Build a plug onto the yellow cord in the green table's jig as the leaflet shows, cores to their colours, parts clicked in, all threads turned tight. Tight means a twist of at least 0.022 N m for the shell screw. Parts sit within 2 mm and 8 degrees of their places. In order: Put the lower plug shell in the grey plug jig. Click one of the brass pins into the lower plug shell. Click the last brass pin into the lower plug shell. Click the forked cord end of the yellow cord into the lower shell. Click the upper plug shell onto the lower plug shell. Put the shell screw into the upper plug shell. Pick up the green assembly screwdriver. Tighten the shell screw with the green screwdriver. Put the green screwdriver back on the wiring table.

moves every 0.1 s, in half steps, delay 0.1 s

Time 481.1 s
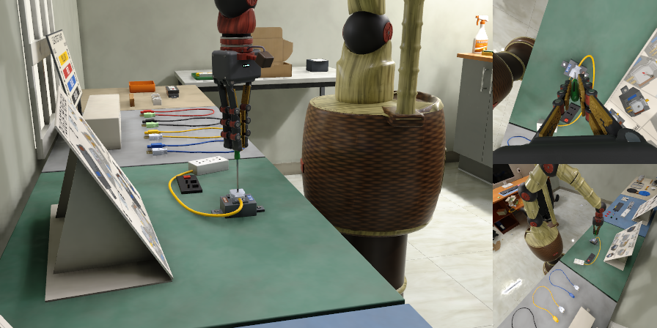C517 R492567509501600500422501438015e542430572

R501500502500620500500
R501500502500618500500
R501500502498610501500
R501500502499572503500
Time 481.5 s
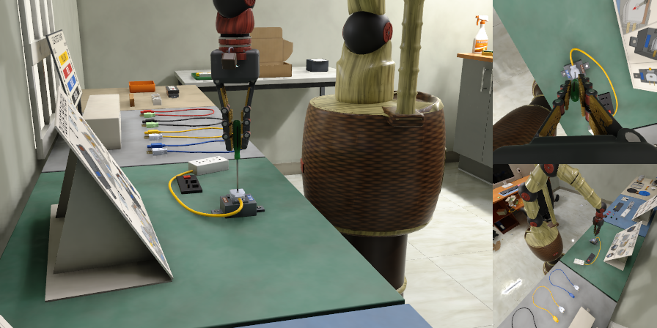C517 R491567509501600500401501517015e542430572

R501500504501530502500
hold
hold
R503494503
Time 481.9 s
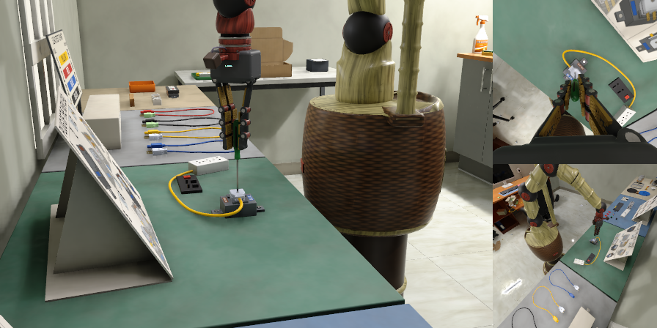C517 R491567509501600500411501547015e542430572

R503490503500494500500
R503488503500454500500
R503490503500410500500
R504494501500388500500
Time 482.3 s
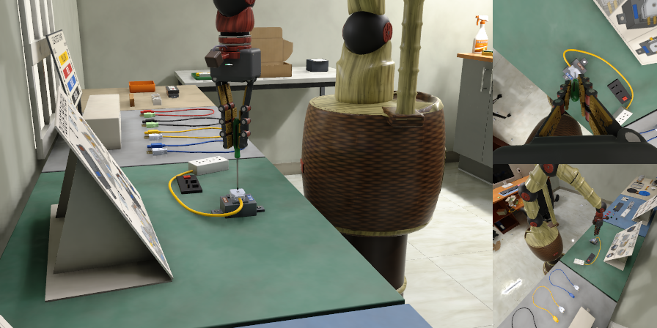C517 R491566509501600500406501535015e542429573

R504496501500384500500
R505496502500384500500
R503496503498384501500
R504496505498384501500
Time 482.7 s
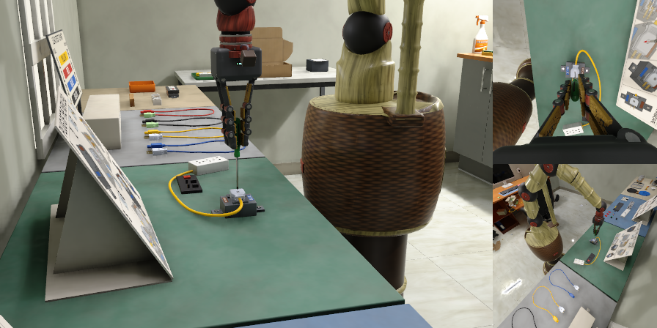C517 R492566509501600501410501456015e542429572

R504496505501384502500
R504496505501384502500
R503498503500384500500
R501498504500384500500
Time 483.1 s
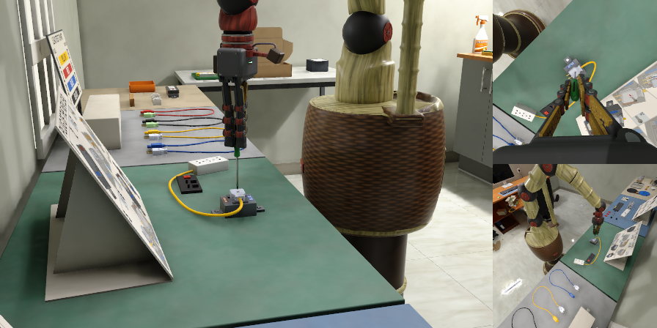C517 R492566510500600501472500404015e543429573

R499496504501382502500
R499496504501382502500
R501496504501384502500
R501496504500384500500
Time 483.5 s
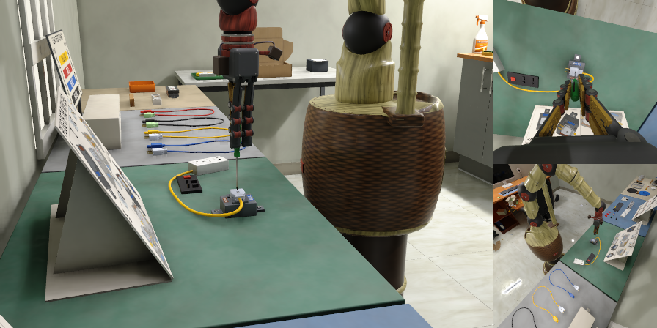C517 R492566510499600500553500415015e543429573

R501496504500384500500
R499496503501384502500
R499496503501384502500
R501496502501382502500
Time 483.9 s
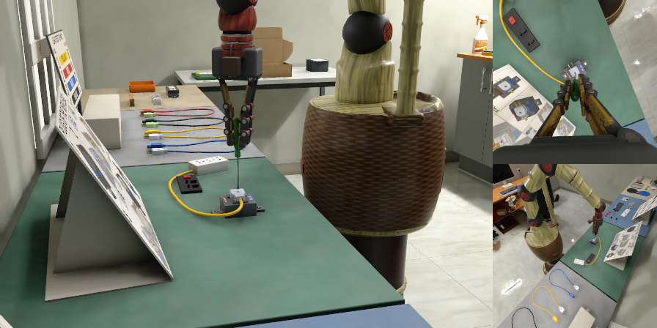C517 R491566510500600500598500482015e543429574

R501496502500382500500
R500496500500384500500
R498496501501384502500
R500498500501384502500
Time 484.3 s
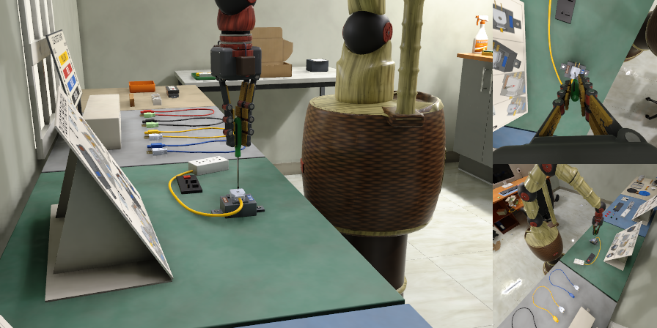C517 R491566510500600499579500562015e543429574

R502496499500382500500
R502496499500382500500
R503496501500384500500
R503496501501384502500
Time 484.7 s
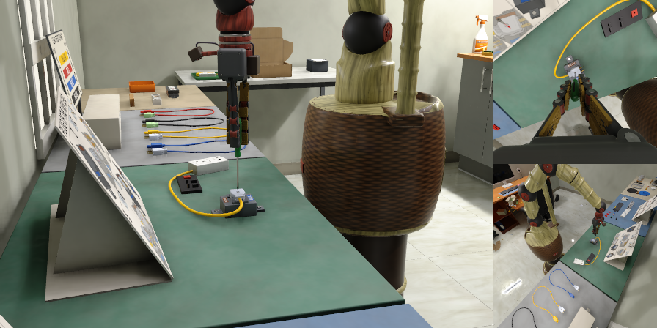C517 R491566510501600500507500600015e542429573

R503496501498390501500
R503500501500430500500
R503504501500472500500
R503504501
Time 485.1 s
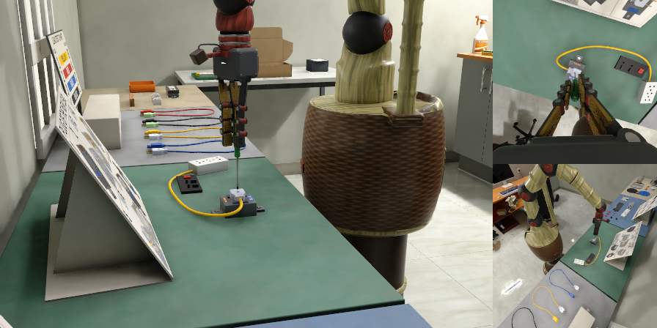C517 R491566509501600500440501580015e542429573

R503502501500508500500
R501500504500548500500
R502500506498588501500
R502500506498612501500
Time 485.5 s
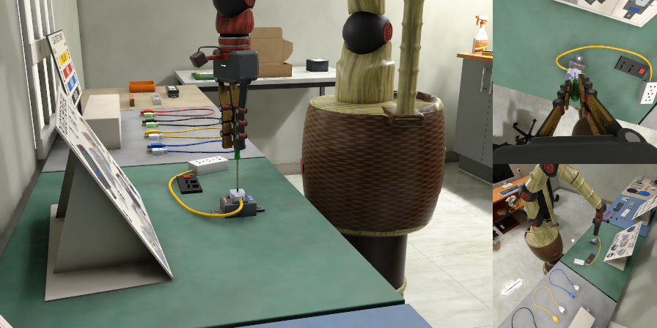C517 R491567509501600500449500586015e542430572

R502500506500618500500
R501500504499618498500
R501500504500618500500
R501500504500618500500
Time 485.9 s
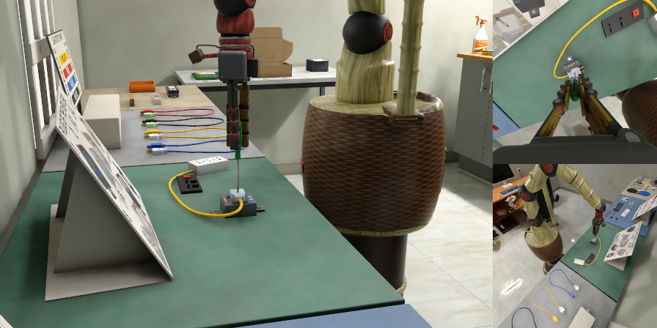C517 R491567510500600499526500596015e542429573

R504500505500618500500
R504500505500618500500
R503500503500618500500
R503500503500618500500
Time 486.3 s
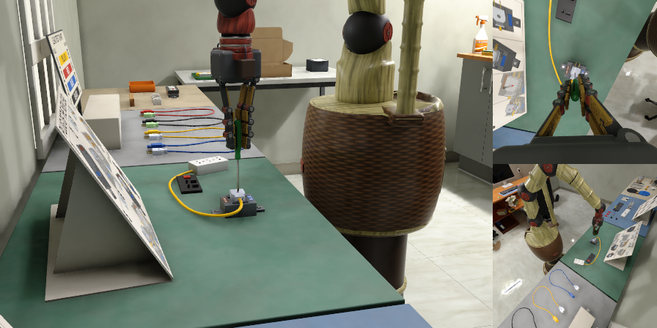C517 R491567510500600500589500545015e542429573

R503500503500620500500
R505500502498620501500
R505500502500618500500
R504500501500618500500
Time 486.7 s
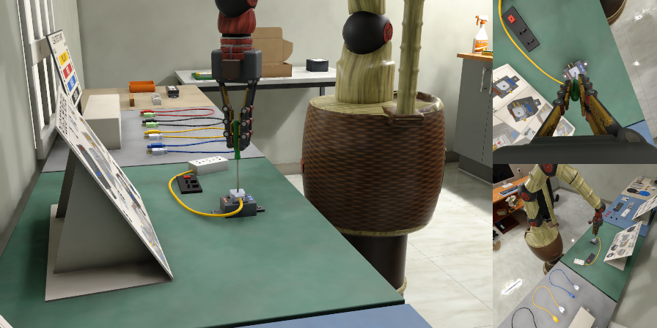C517 R492567510500600500593500463015e542429573

R503500501500618500500
R503500501500618500500
R503500501500618500500
R502500499500618500500
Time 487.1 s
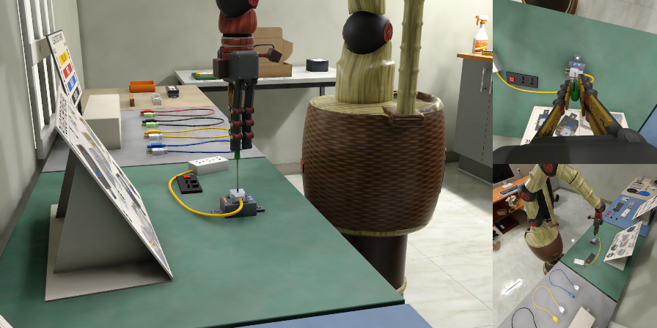C517 R492567510500600500536500407015e542429573

R502500499500618500500
R502500499500618500500
R503500501499618503500
R501500502499618503500
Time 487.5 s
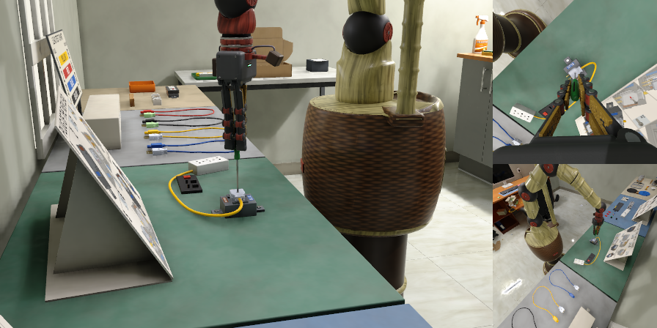C517 R492567509501600501455501411015e542430572

R501500502500618500500
R499500503500620500500
R501500502500620500500
R501500502500618500500
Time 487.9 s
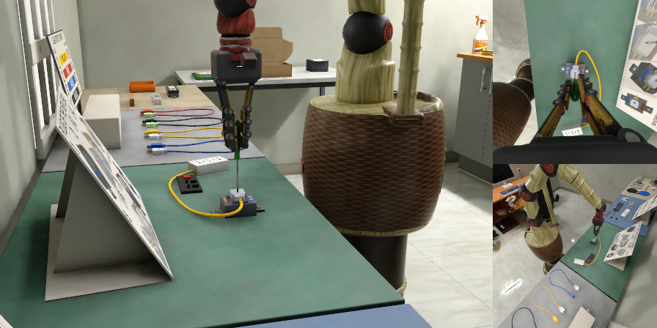C517 R491567509501600500403501474015e542430572

R501500504500610500500
R501500504500572500500
hold
R501500504501506502500
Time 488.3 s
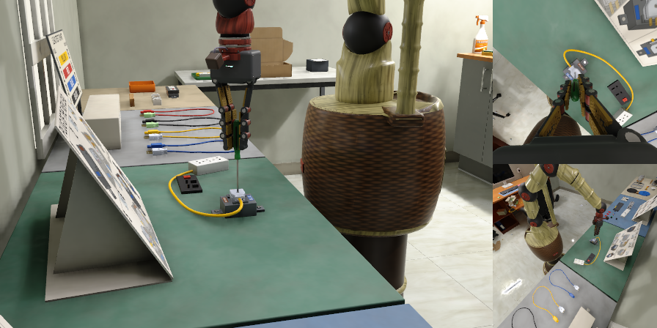C517 R491567509501600500410501544015e542430572

hold
hold
R501494504
R503488503500492500500
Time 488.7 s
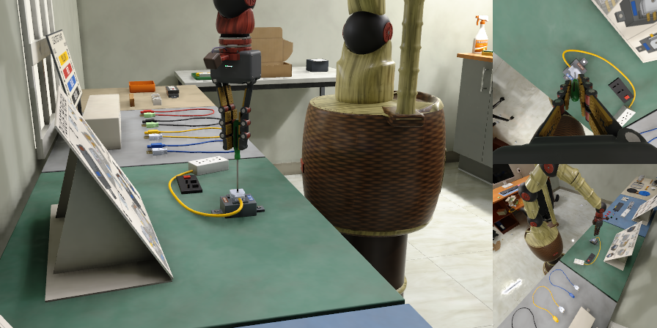C517 R491567509501600500411501546015e542430572

R503488501500454500500
R504490501500412500500
R505494502500390500500
R505496502500386500500
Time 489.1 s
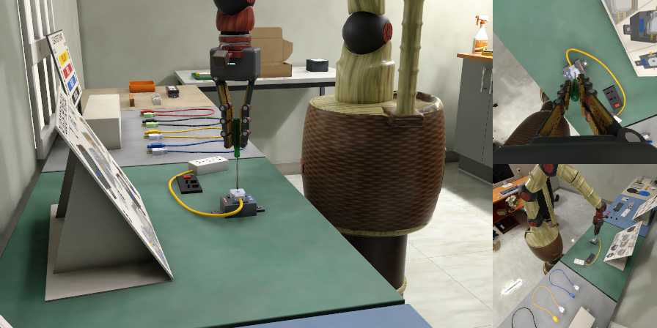C517 R491566509501600500401501516015e542429573

R505496502500386500500
R503496503500384500500
R503496503500384500500
R504498505501384502500
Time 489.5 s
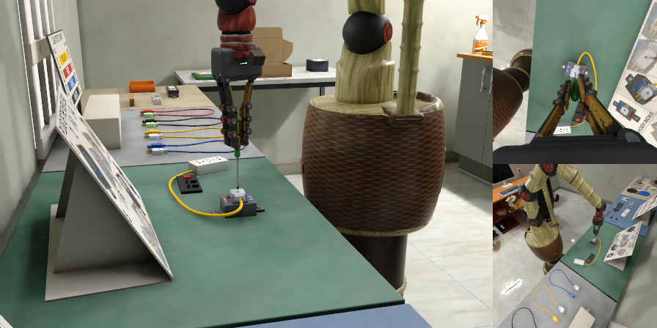C517 R492566509501600501421501439015e543429573

R504498505501386502500
R502496506500386500500
R501496504500384500500
R501496504500384500500
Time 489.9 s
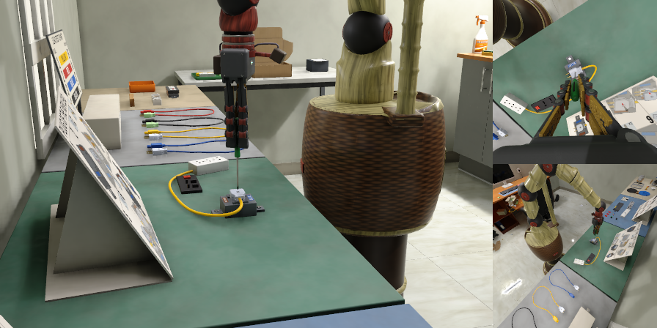C517 R492566510500600501491501400015e543429573

R501496504500384500500
R499496504500384500500
R499496504501384502500
R499496503501384502500
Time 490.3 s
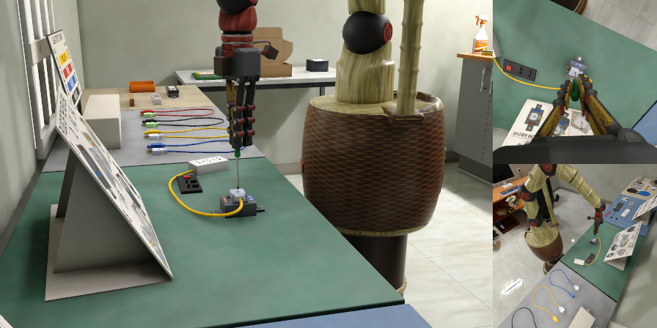C517 R492566510500600500568500427015e543429573

R501496502500386500500
R501496502500386500500
R499496503500384500500
R499496503501384502500
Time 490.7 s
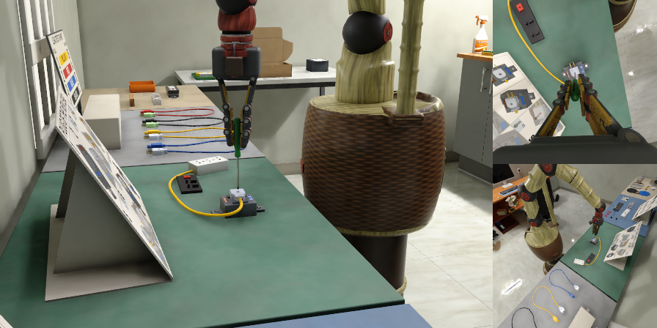C517 R491566510500600500600500500015e543429573

R500496500501384502500
R502496499500384500500
R502496499500384500500
R500498500498384501500
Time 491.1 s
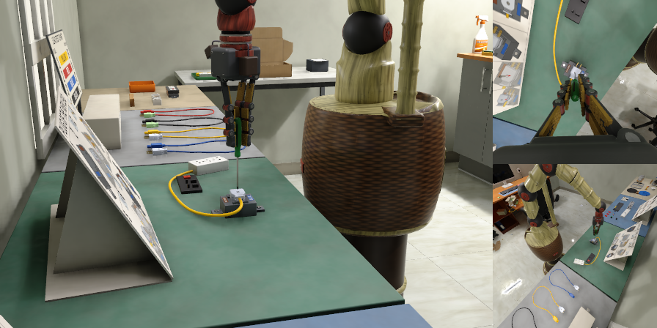C517 R491566510500600500567500574015e543429573

R501496502498386501500
R503496501500386500500
R502496499501384502500
R502498499501392502500
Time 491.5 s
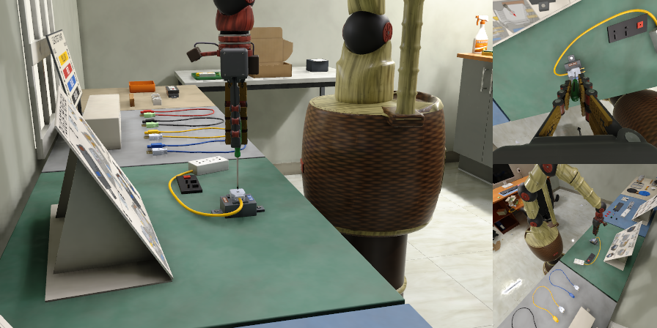C517 R491566510501600499491501600015e542429573

R503500501500430500500
R503502503500472500500
R503504503
R503502503500508500500
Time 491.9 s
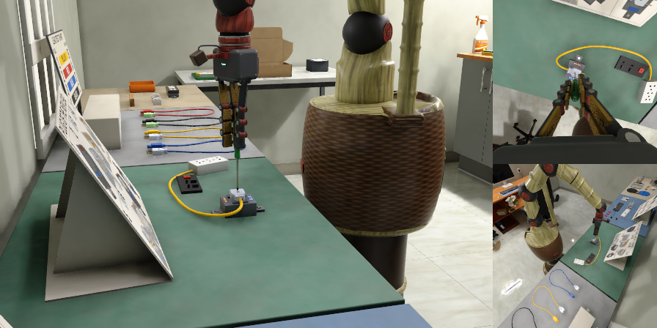C517 R491566509501600500442500582015e542429573

R501500504500546500500
R501500504498588501500
R501500504498610501500
R501502504500616500500
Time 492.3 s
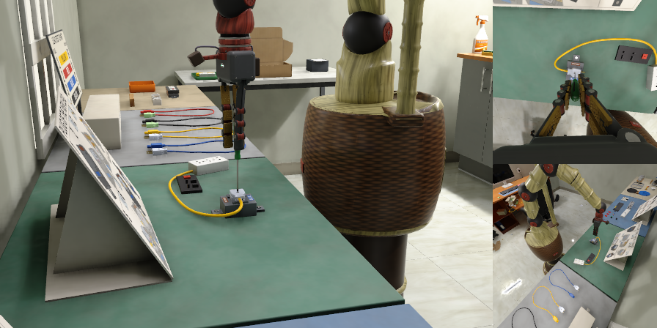C517 R491567510500600500470500595015e542430573

R501502504499616498500
R501502504500618500500
R502502506500618500500
R504502505498616501500
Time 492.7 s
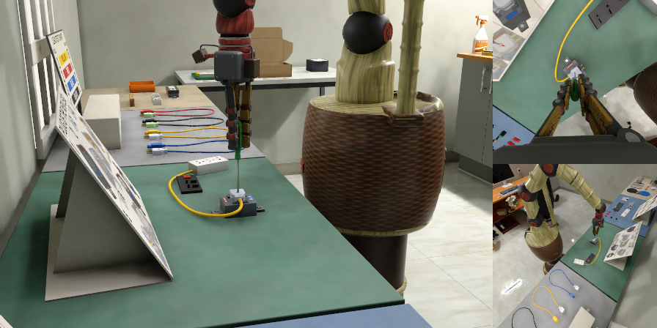C517 R491567510501600500550500587015e542430573

R504504505498616501500
R503504503500616500500
R503504503500616500500
R503504503500616500500
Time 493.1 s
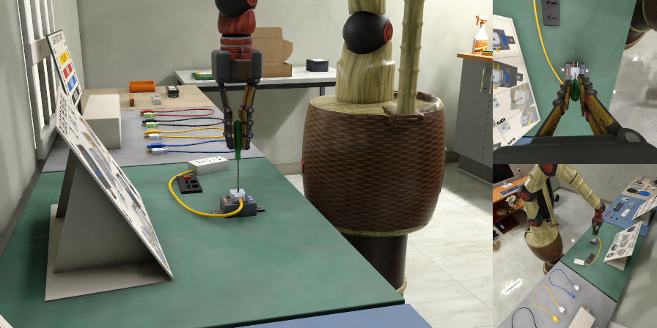C517 R491567510500600499598500522015e542429573

R503504503500618500500
R503506503500618500500
R504506501500616500500
R504506501501616502500
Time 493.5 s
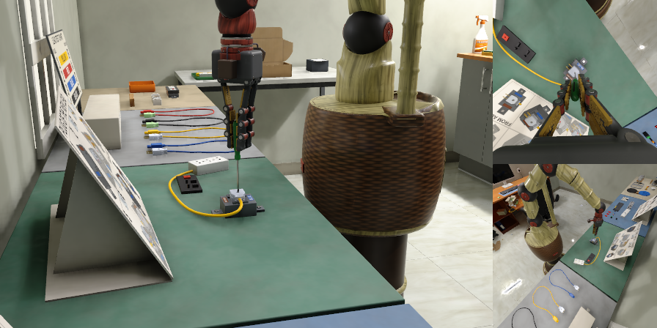C517 R492567510500600500582500443015e542429573

R503506501501616502500
R503506501500618500500
R503506501500618500500
R503506501500616500500
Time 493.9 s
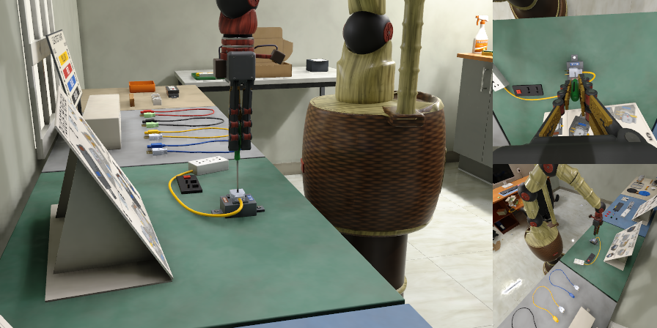C517 R492567510500600500513500401015e542430572

R503506503500616500500
R503506503500618500500
R503506501500618500500
R503506501500618500500
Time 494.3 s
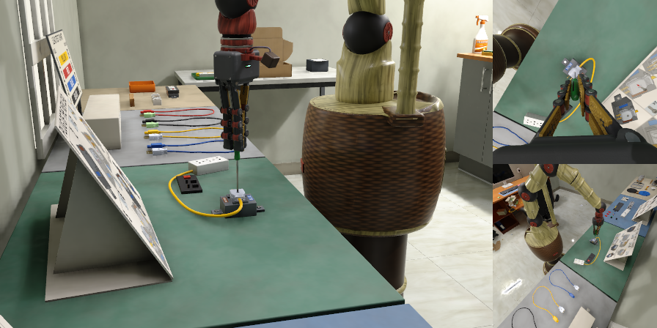C517 R492567509500600501436501423015e542430572

R503506501497618499500
R501506504497618499500
R501506504500618500500
R501506504500610500500
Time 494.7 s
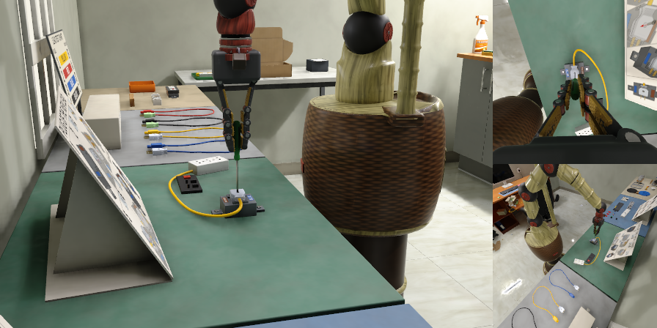C517 R491567509501600500400501495014e542430572

R501506504500572500500
R504506505500530500500
R504506505
hold
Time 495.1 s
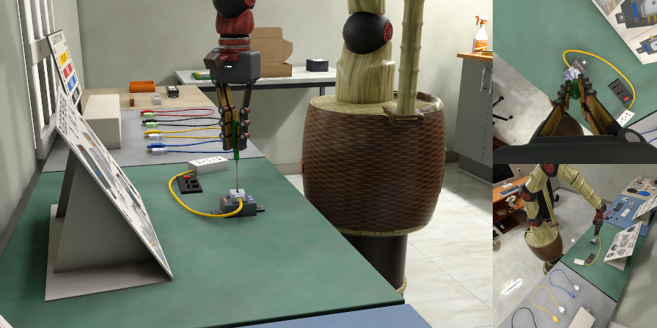C517 R491567509501600500411501545014e541430572

hold
R504496505
R504488505500494500500
R503488503500454500500
R505490502500410500500
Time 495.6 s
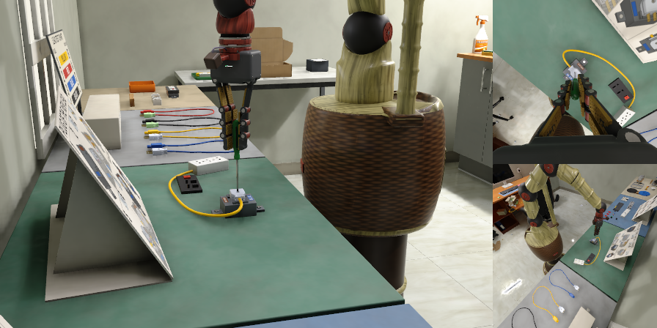C517 R491567509501600500410501544014e542430572

R505494502501386502500
R505494502501382502500
R505496502500380500500
R503496503500380500500
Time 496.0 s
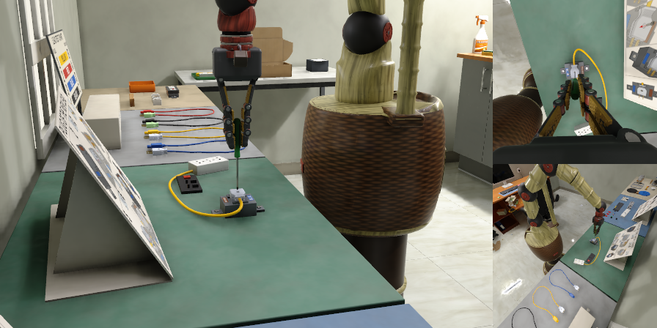C517 R492566509500600501404500474014e543429573

R501496504500380500500
R502496506500382500500
R504496505500382500500
R504496505501380502500
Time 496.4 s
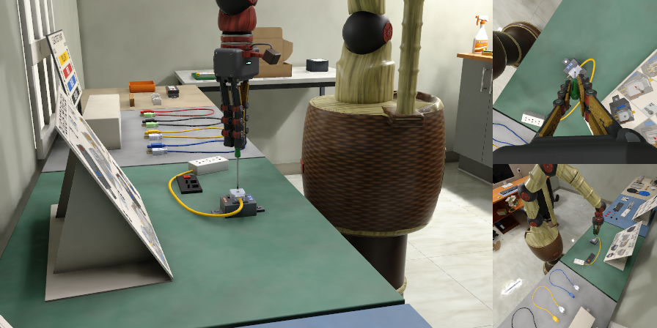C517 R492566510500600500457500410014e543429573

R501496504501380502500
R501498504501380502500
R499498504500380500500
R499498504500388500500
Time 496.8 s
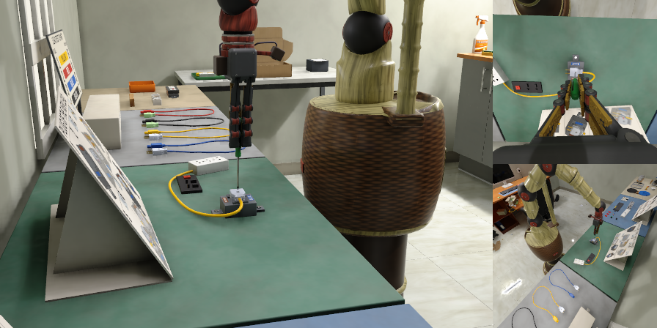C517 R492566510499600500550501413014e543429573

R501498502500428500500
R503502501
R503504501
R503504503501508502500
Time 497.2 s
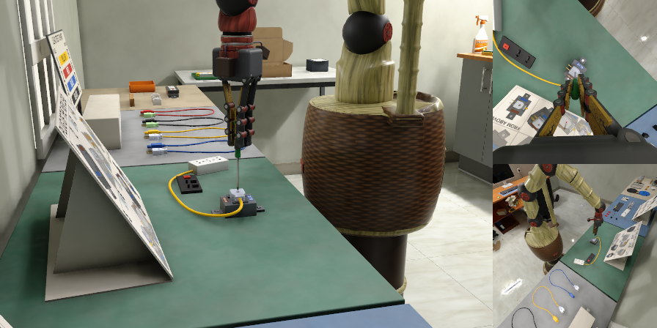C517 R492566510500600500581500442014e543429573

R503502501500546500500
R503500501500590500500
R503502501500616500500
R503502501500620500500
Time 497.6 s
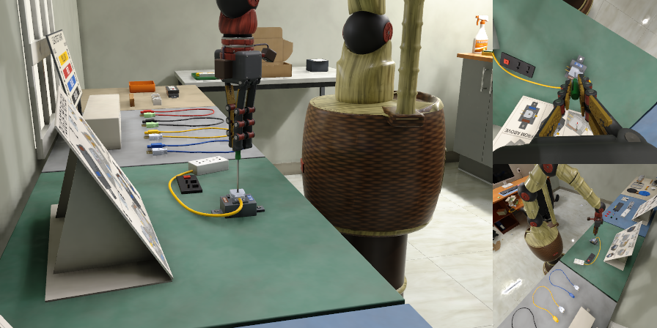C517 R492567510500600500559501419014e542429573

R504504501500622500500
R503504501500622500500
R503506501498622501500
R503506501497622499500
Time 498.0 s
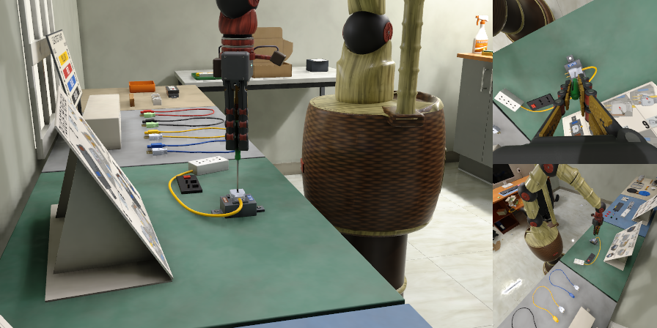C517 R492567509500600501478501402014e542430572

R503506501499622498500
R501506504499622498500
R501506504500622500500
R501506504500622500500
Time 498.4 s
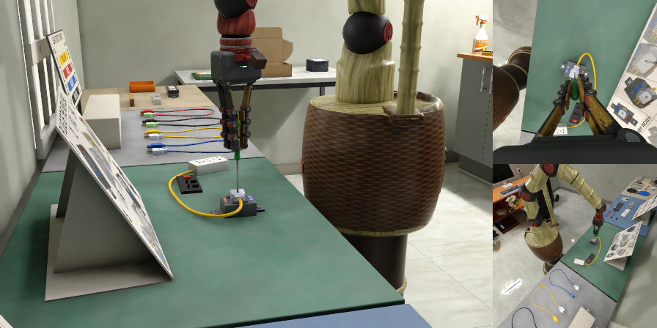C517 R491567509501600500412501452014e542430572

R501506504500622500500
R502506506500616500500
R504506505500576500500
R504506505500532500500
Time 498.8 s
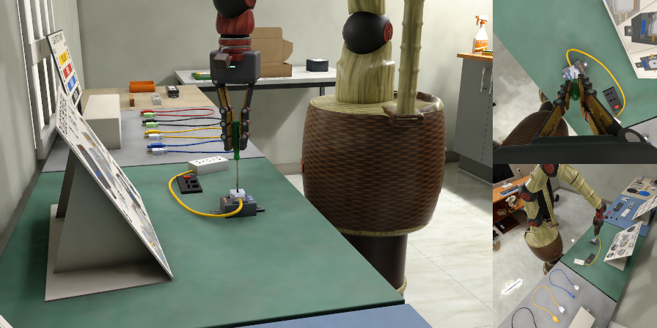C517 R491567509500600500406500533014e542430572

hold
hold
R503502503
R503496503
R506486500
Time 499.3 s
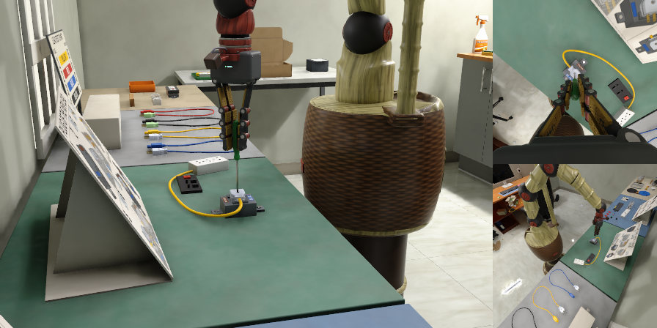C517 R491567509500600500411500545014e542430572

R510476492500498500500
R516470473500492500500
R523474451500486500500
R531484427500480500500
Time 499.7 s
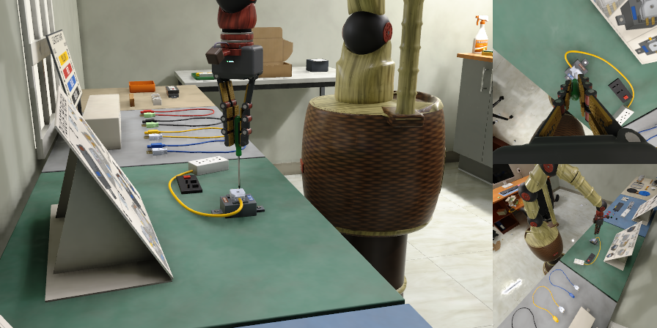C517 R493563505500600500410500543014e544429570

R538492410499476498500
R541496401497474499500
R544496397498472501500
R547498398498472501500
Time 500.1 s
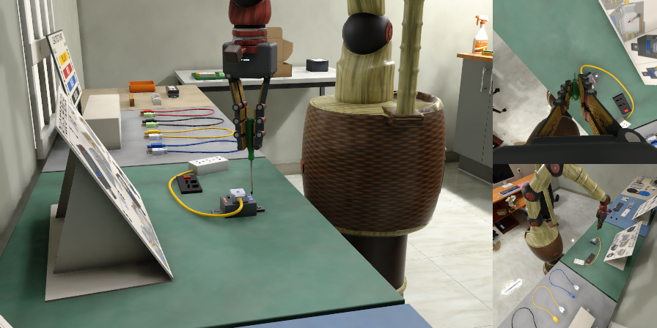C517 R500562486501600501404500526014e545434559

R546496397497472499500
R544498397497472499500
R544498397497472499500
R544500397498472501500
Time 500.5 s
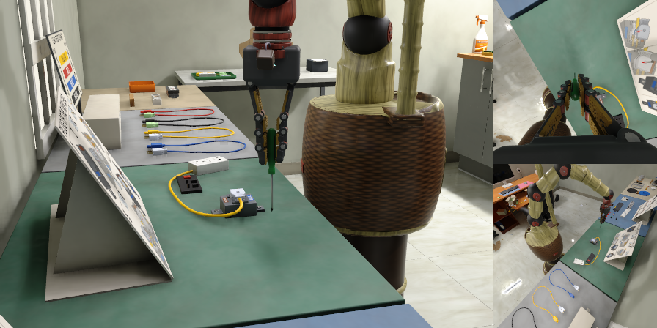C517 R508562467501600501400501509014e547440549

R545502399498470501500
R542514404498470501500
R538526410497472499500
R533536425497476499500
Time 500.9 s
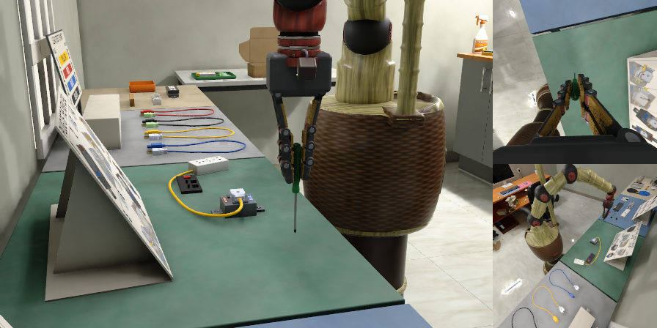C517 R517564445500600502401500487014e549451535

R527540439496480499500
R518532460496484501500
R513522476498490501500
R507508491
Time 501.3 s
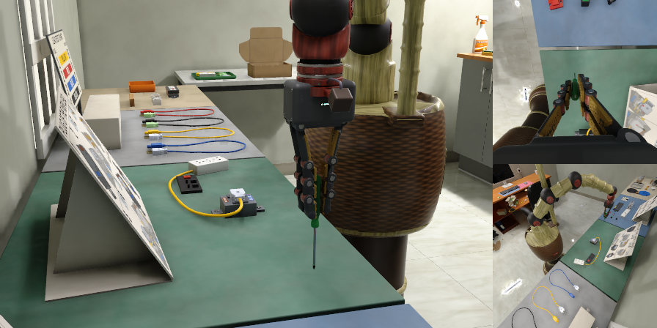C517 R523573431500600501404501473014e550463525

hold
R499496503498500501500
R499496504
hold
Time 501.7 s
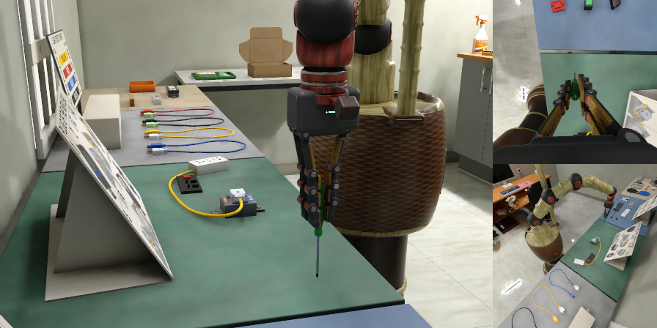C517 R523574430500600501404500471014e551465524

R503496503500500500506
R503500501
R503504501
R501510504
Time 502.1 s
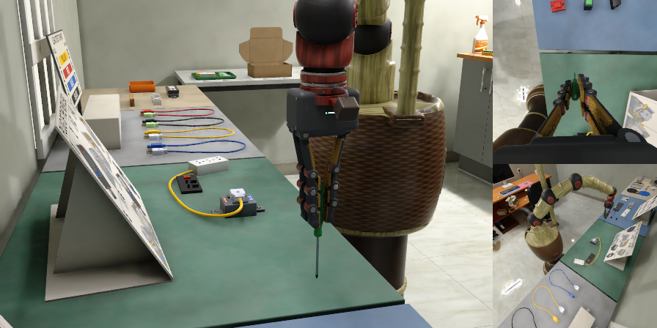C517 R523575430500600501404501471014e551465524

R501512504498500501500
R499514509
R497510516
R493510534
